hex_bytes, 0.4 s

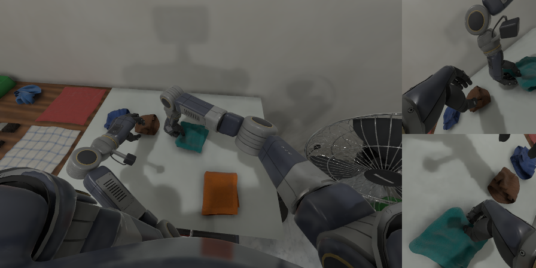R -93 606 390, 50 86 3, -86 50 8, 5, tips 16 39 123, 21 60 125, 4 58 125, -13 54 122, -27 56 109. L -245 493 341, 11 87 49, -20 50 -84, 36, tips 15 -21 124, 21 -72 126, 4 -72 125, -12 -73 122, -27 -75 110. Base. Head 5 57. Camera 1431, 0 84 54, 100 0 0

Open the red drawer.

7FA7056FA800800800FFF8008008008008008008008008008008008007FB7F1800800800800800800800A0C800800800800800800800800800800800800800800800800800800800800
